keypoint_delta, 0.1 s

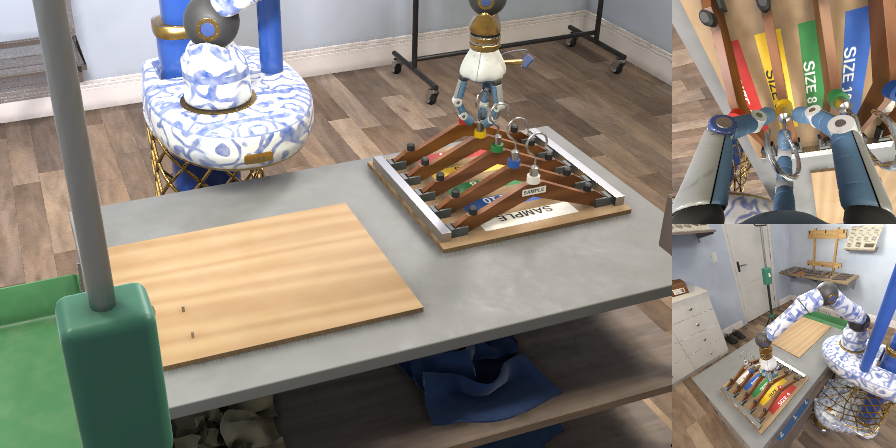R 276 790 1756, 0 100 0, -37 0 -93, 24, tips 0 -20 146, 17 9 146, -16 11 147. Base. Camera 921, -1 51 86, 100 2 0

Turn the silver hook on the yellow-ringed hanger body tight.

R493486500503500506497500493t500497500i503502500m496502500 B500500500
